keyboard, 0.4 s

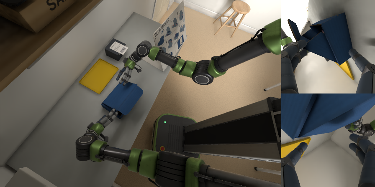R -61 701 374, -48 42 -77, 35 -71 -61, 95, tips 0 -57 146, 12 55 147, -12 56 146. L -113 730 166, 45 42 79, -61 79 -7, 95, tips 0 57 146, 12 -55 147, -12 -55 147. Base. Camera 1617, 8 92 38, 100 -9 0

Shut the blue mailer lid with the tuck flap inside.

R> a1 f24 s11 k1 q1 l2 x1 L> x1
